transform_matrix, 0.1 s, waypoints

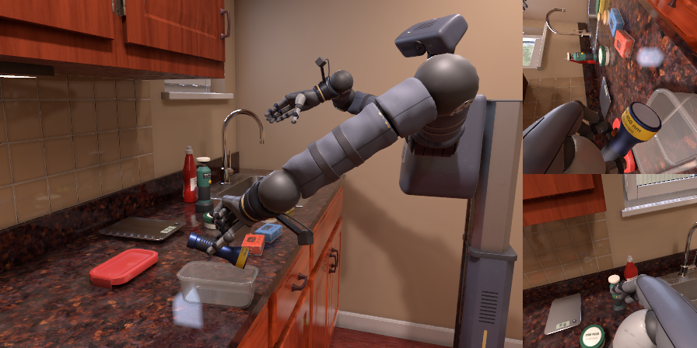R 503 -2 1266, 42 60 -68, 86 -49 11, 96, tips 15 -12 123, 21 106 124, 4 106 125, -13 107 122, -28 104 102. L 495 525 1033, 71 19 -68, -30 95 -4, 13, tips 18 -27 124, 20 -66 125, 7 -45 62, -10 -43 56, -22 -42 51. Camera 151 1235 1329, 31 -93 -19, -95 -32 0
right matrix: 0.273 0.863 0.425 0.503 0.633 -0.494 0.596 -0.002 0.724 0.106 -0.681 1.266; gripper: 0.096; thumb: 0.015 -0.012 0.123; index: 0.021 0.106 0.124; middle: 0.004 0.106 0.125; ring: -0.013 0.107 0.122; little: -0.028 0.104 0.102
left matrix: -0.637 -0.296 0.712 0.495 -0.232 0.954 0.189 0.525 -0.735 -0.045 -0.676 1.033; gripper: 0.013; thumb: 0.018 -0.027 0.124; index: 0.020 -0.066 0.125; middle: 0.007 -0.045 0.062; ring: -0.010 -0.043 0.056; little: -0.022 -0.042 0.051

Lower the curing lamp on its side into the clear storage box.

right matrix: 0.273 0.863 0.424 0.502 0.633 -0.493 0.597 -0.002 0.725 0.106 -0.681 1.266
left matrix: -0.672 -0.212 0.709 0.496 -0.166 0.977 0.135 0.525 -0.722 -0.027 -0.692 0.993; gripper: 0.000; thumb: 0.024 -0.058 0.112; index: 0.020 -0.036 0.112; middle: 0.007 -0.045 0.063; ring: -0.010 -0.044 0.056
